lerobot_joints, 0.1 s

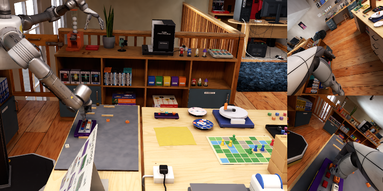R joints 26 96 -77 102 -22 33 64, 405 -447 57, 2 5 -100, 34 94 5, 3, tips 16 37 134, 17 63 135, 7 48 68, -11 47 60. L joints 74 65 -44 124 69 -97 70, 618 213 439, 0 0 -100, -100 0 0, 104, tips 9 10 133, 25 -112 135, 6 -113 135, -11 -113 131. Torso joints 770. Base. Camera 142 -1939 804, 35 86 -37, 93 -37 4
{"right_j1.pos": 26.4, "right_j2.pos": 95.9, "right_j3.pos": -77.5, "right_j4.pos": 101.9, "right_j5.pos": -21.8, "right_j6.pos": 33.2, "right_j7.pos": 63.9, "right_grip.pos": 3, "right_thumb_x.pos": 16.3, "right_thumb_y.pos": 36.6, "right_thumb_z.pos": 133.7, "right_index_x.pos": 17.4, "right_index_y.pos": 62.7, "right_index_z.pos": 135.1, "right_middle_x.pos": 7.0, "right_middle_y.pos": 48.4, "right_middle_z.pos": 68.0, "right_ring_x.pos": -10.8, "right_ring_y.pos": 46.5, "right_ring_z.pos": 60.1, "left_j1.pos": 74.2, "left_j2.pos": 64.9, "left_j3.pos": -44.0, "left_j4.pos": 124.4, "left_j5.pos": 69.2, "left_j6.pos": -96.5, "left_j7.pos": 69.9, "left_grip.pos": 100, "left_thumb_x.pos": 8.8, "left_thumb_y.pos": 10.0, "left_thumb_z.pos": 133.1, "left_index_x.pos": 24.9, "left_index_y.pos": -112.4, "left_index_z.pos": 134.9, "left_middle_x.pos": 6.5, "left_middle_y.pos": -112.6, "left_middle_z.pos": 135.3, "left_ring_x.pos": -11.3, "left_ring_y.pos": -113.2, "left_ring_z.pos": 131.3, "t1.pos": 769.7, "forward.pos": 0.0, "left.pos": 0.0, "turn_left.pos": 0.0}

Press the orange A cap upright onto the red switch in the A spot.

{"right_j1.pos": 26.1, "right_j2.pos": 95.6, "right_j3.pos": -77.5, "right_j4.pos": 101.6, "right_j5.pos": -21.7, "right_j6.pos": 33.0, "right_j7.pos": 63.6, "right_grip.pos": 0, "right_thumb_x.pos": 17.2, "right_thumb_y.pos": 47.6, "right_thumb_z.pos": 130.2, "right_index_x.pos": 18.9, "right_index_y.pos": 52.3, "right_index_z.pos": 131.6, "right_middle_x.pos": 6.9, "right_middle_y.pos": 48.5, "right_middle_z.pos": 68.0, "right_ring_x.pos": -10.8, "right_ring_y.pos": 46.6, "right_ring_z.pos": 60.0, "left_j1.pos": 74.2, "left_j2.pos": 64.9, "left_j3.pos": -44.0, "left_j4.pos": 124.4, "left_j5.pos": 69.2, "left_j6.pos": -96.6, "left_j7.pos": 69.9, "left_grip.pos": 100, "left_thumb_x.pos": 8.8, "left_thumb_y.pos": 10.0, "left_thumb_z.pos": 133.1, "left_index_x.pos": 24.9, "left_index_y.pos": -112.4, "left_index_z.pos": 134.9, "left_middle_x.pos": 6.5, "left_middle_y.pos": -112.6, "left_middle_z.pos": 135.3, "left_ring_x.pos": -11.3, "left_ring_y.pos": -113.2, "left_ring_z.pos": 131.3, "t1.pos": 769.7, "forward.pos": 0.1, "left.pos": 0.1, "turn_left.pos": 0.0}
